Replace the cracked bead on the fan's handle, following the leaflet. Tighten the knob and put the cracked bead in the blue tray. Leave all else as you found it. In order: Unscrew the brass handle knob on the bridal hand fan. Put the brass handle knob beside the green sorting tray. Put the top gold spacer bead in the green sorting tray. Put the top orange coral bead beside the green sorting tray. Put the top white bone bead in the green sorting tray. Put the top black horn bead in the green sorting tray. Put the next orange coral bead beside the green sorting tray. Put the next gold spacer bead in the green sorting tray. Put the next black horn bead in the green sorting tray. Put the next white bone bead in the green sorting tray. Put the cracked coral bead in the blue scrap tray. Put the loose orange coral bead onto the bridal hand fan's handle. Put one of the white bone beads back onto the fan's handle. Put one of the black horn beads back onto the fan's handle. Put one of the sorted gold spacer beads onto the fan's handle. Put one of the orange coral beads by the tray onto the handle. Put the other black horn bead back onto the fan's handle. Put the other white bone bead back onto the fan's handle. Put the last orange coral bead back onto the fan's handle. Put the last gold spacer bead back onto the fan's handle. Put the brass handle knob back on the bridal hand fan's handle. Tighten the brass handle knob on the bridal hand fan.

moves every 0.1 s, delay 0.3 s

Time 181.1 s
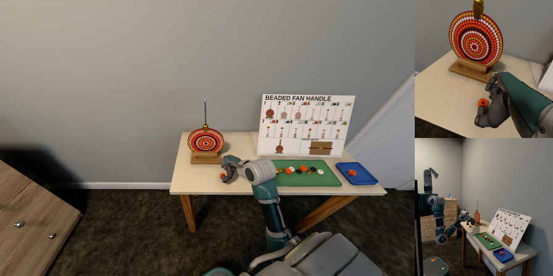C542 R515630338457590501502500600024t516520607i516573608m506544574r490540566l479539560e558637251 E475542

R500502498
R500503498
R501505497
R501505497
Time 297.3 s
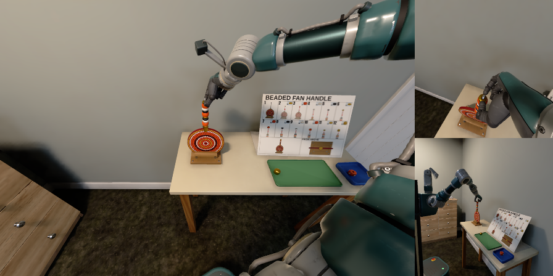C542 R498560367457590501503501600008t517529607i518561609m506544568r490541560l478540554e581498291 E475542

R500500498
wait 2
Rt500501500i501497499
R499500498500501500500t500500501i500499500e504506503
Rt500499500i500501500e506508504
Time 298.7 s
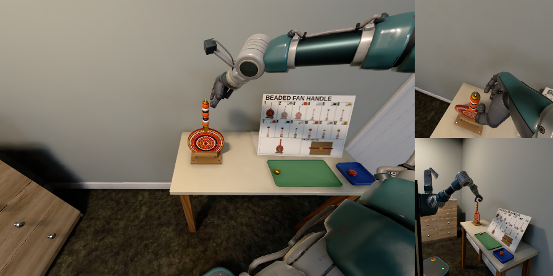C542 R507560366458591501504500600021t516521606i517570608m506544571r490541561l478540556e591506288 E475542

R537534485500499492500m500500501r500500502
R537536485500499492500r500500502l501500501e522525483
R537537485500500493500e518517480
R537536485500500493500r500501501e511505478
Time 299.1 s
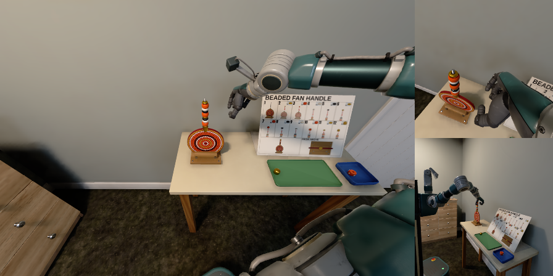C542 R524571362466594501503500600022t517521606i517573608m506544574r490539564l478540558e602517282 E475542

R537535484499500492500l500499501
R537536484499500492500
R537536485500499492500
R538536485500499492500
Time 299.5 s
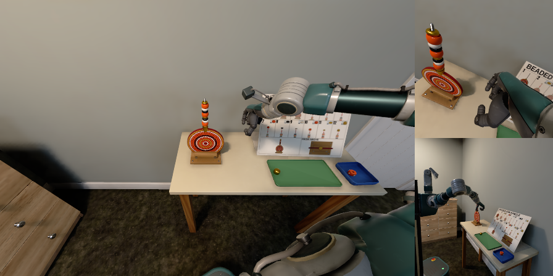C542 R539586356475597501503500600022t517521606i517573608m506544574r490540566l479540559e608520274 E475542

R538536485500500492500
R537536485500500493500
R537537485499500493500
R537536485499500493500
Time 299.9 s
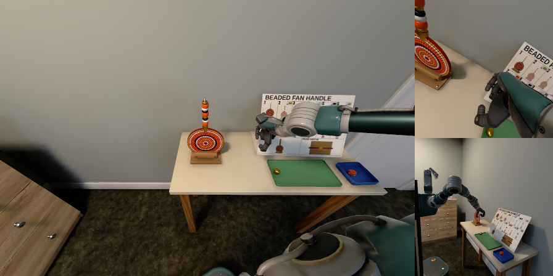C542 R556601351486599500502500600022t517521606i517573608m506544574r490540566l478539559e608517267 E475542

R536536485500500493500
R530536488500500494500
R522535491500500495500
R511527495
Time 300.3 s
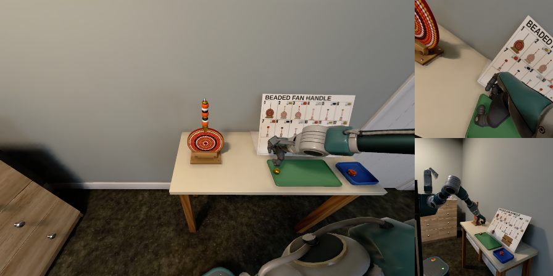C542 R571616345495600500502500600022t517521606i517573608m506544574r490540566l478539559e610519265 E475542

R504518497
R500509499
hold
hold
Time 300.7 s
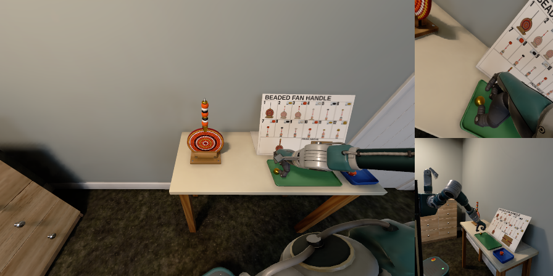C542 R578628343499600500502500600022t517521606i517573608m506544574r490540566l478539559e613526265 E475542

R499499499
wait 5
R500499500
hold
hold
hold
R502502500
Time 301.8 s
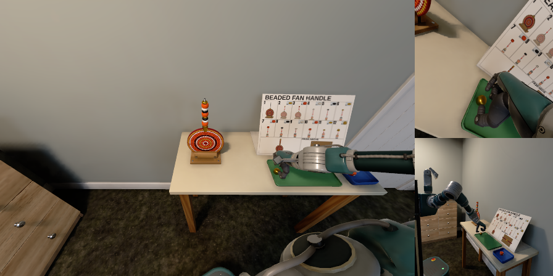C542 R578629343499600500502500600022t517521606i517573608m506544574r490540566l478539559e613527266 E475542

R505504500
R505509500
R503512500
R501512500
R500509500
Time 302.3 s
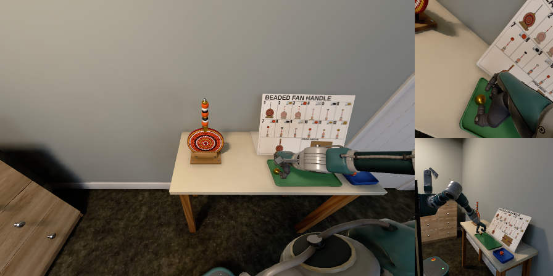C542 R580631343499600500502500600022t517521606i517573608m506544574r490540566l478539559e613528266 E475542

hold
R500502499
hold
hold
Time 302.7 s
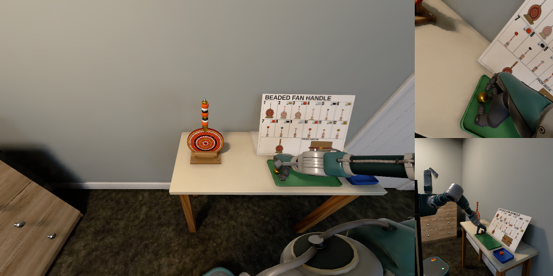C542 R580635343499600500502500600022t517521606i517573608m506544574r490540566l478539559e614531267 E475542

Rt500503500i500497500
R499499500500501500500t501505500i501495500
hold
Ri500495500
Rt500502500i500495500
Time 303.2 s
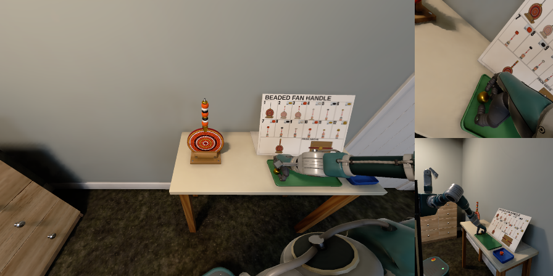C542 R580635343499600500503500600019t517523606i517570608m506544574r490540566l478539559e614531267 E475542

Ri501495500
Rt500503500i501495500
Rt500499500i500499500
Rt500502499i500498498m500500499r500500499l501500499
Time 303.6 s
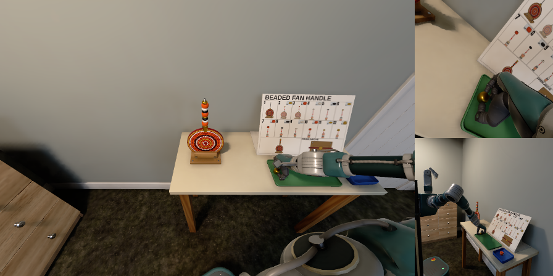C542 R580635343499600500503500600013t517526606i518565608m506544574r490540566l478539559e614531268 E475542

R499499499t500504498i500496497m500500497r500500497l501500497
R499493499t500505498i501495497
R499486499t500506499i501493498m500500497r500500497
R496477500500499499500m500500497r500500497l501501498
R491472502500496499500t500505498m500500497l501501498
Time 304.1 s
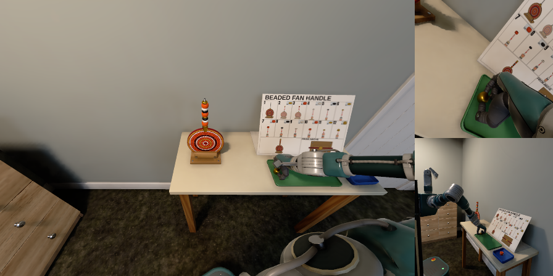C542 R580635343499600499503501600011t517528606i518564607m507544572r490540564l479539557e614531267 E475542

R488474503500490500500m500500497r500500497l500501498
R486479503500484501500
R484480503500481501500m500500497r500501497l500500498
R481478504500481500500
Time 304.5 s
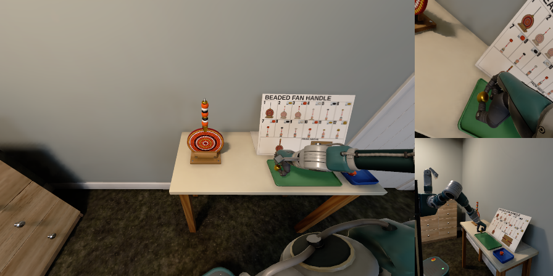C542 R578625344500600500500500600011t517528607i518564608m507544568r490540561l479540555e611523266 E475542

R480476505500481500500m500500497r500501498l500501498
R479476505500481501500
R478476505500481501500m500501498r499501499
R478477504500481501500e447466527
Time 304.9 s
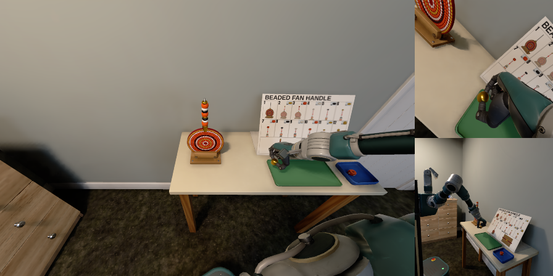C542 R571617346500600499474501597011t517529607i517564608m507544565r490541558l479540553e600507272 E475542

R479477504500480501500e460477518
R480477503500480501500r500501499l500501499e473485510
R480476503499481501500e482490504
R480476504499481500500e489494501
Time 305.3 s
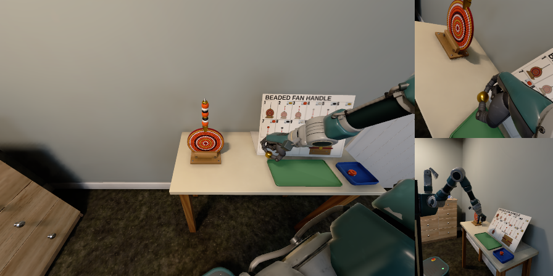C542 R563607348500600500449500586011t517529607i517564608m507545563r490542557l478541552e580492282 E475542

R480476505500481500500e494497500
R480476505500481500500e498499500
R480477504500481501500e502502500
R480476505500480501500e506504501
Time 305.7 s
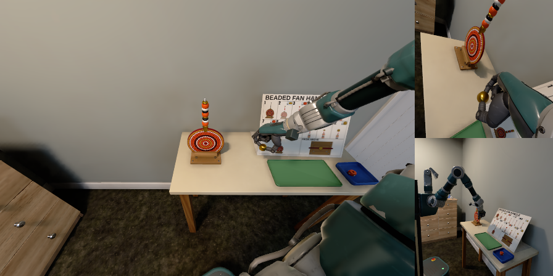C542 R554598351500600499427501568011t517529607i517564608m507545563r490542556l478542551e574488283 E475542

R480476505500480501500e509506502
R480476505500481500500e511508503
R480476505500481500500e511511505
R480476505500481500500e512513508
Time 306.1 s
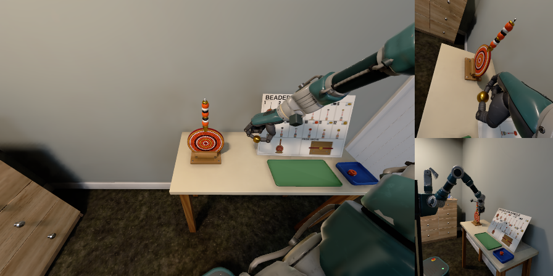C542 R546588353500600499411500546011t517529607i517564608m507545563r490542556l478542551e575489283 E475542

R480476505500481501500e512515511
R479476505500481501500e511516514
R479476506500481501500e509518517
R479476506500481500500e505518519
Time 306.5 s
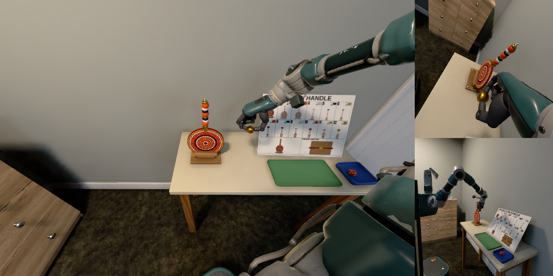C542 R537579355500600499402500520011t517529607i517564608m507545563r490542556l478542551e579493285 E475542

R480476505500481500500e499515520
R480476505500481500500e494513522
R480476505500481501500e488509522
R479477505500481501500e484509523
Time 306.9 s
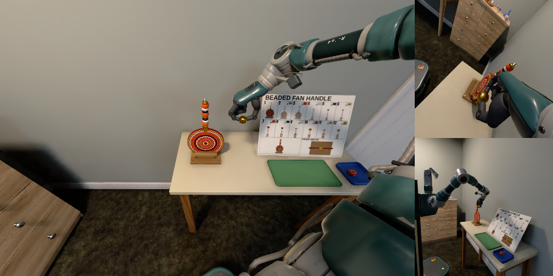C542 R529569358500600499400500493011t517529607i517564608m507545563r490542556l478542551e581499292 E475542

R480478505500480500500e482509523
R481480504500480500500e482511524
R485484503500481501500e482510522
R486488503500482501500e480509520
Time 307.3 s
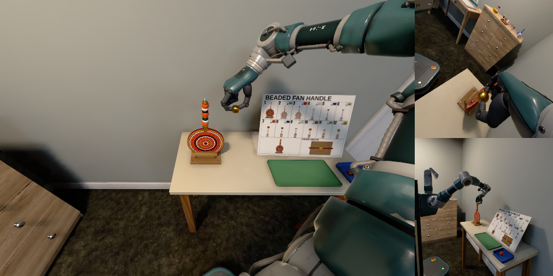C542 R521560360500600500406500466011t517529607i517564608m507545563r490542556l478542551e575502301 E475542

R479488505500486500500e477510521
R470487507500491500500e474511522
R463492509500495500500e471512522
R462499509e469509518
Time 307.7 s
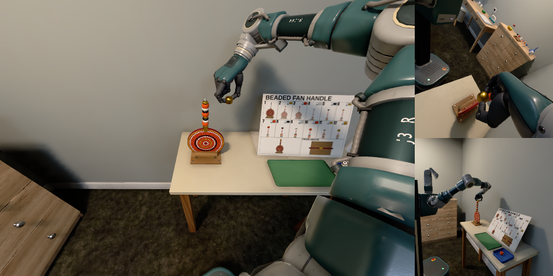C542 R514554362499600500418499442011t517529607i517564608m507545563r490542556l478542551e567506308 E475542

R469503507e474506513
R479502504
R491501501
hold
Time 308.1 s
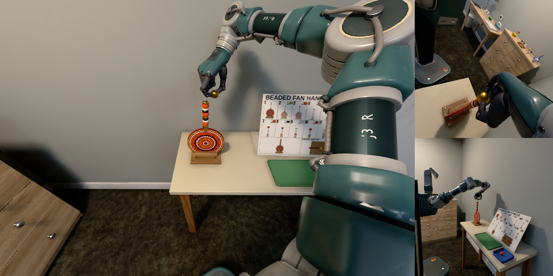C542 R500552366500600499422499437011t517529607i517564608m507545563r490542556l478542551e556509315 E475542

hold
hold
hold
hold
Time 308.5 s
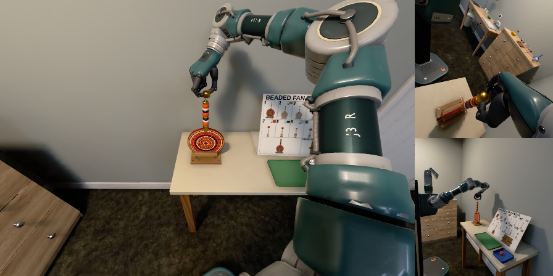C542 R497552367499600500422499437011t517529607i517564608m507545563r490542556l478542551e554509316 E475542

R499499498
hold
R499499497
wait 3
R499499499500499500500
R499499499500496500500
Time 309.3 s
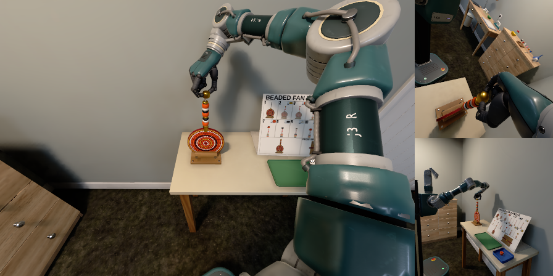C542 R496552367499600500422499437011t517529607i517564608m507545563r490542556l478542551e554509316 E475542

R498500499500492500500
R498500499500488500500e489511510
R498499499500485500500e489519514
R498500499500483500500e489525516
R498500499500484500500e488526517
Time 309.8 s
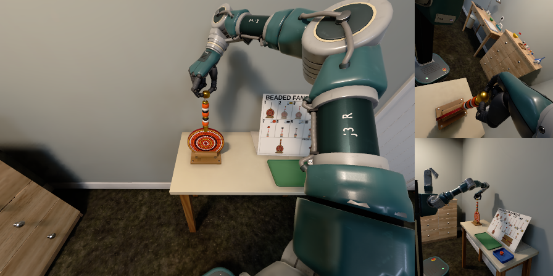C542 R496553367499600500427499432011t517529607i517564608m507545563r490542556l478542551e551511318 E475542

R498500499500486500500e489526515
R499499499500490500500e491521511
R500500498500494500500
Re496507504
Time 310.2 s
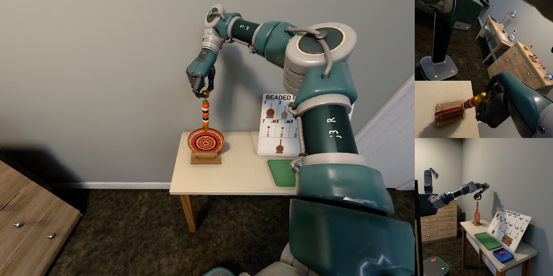C542 R495553367499600500444499417011t517529607i517564608m507545563r490542556l478542551e548520323 E475542

hold
hold
hold
R499499498
